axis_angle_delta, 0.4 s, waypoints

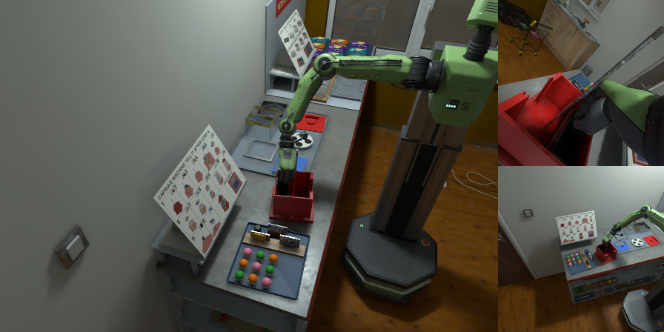R 392 -561 151, 13 -5 -99, 93 36 11, 0, tips 16 39 124, 22 53 126, 4 52 125, -12 50 122. Base. Camera 1441 -302 1210, -68 -28 -67, -36 93 -2

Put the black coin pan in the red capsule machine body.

position: 0.2 -0.1 -3.9; rotation: 0.75 0.26 0.61 0.7; gripper: 0.1; thumb: 0.0 1.5 -0.5; index: -0.1 -1.2 -0.5; middle: 0.0 -0.3 -0.1; ring: 0.0 -0.2 -0.1
base: 0.0 0.0 0.0
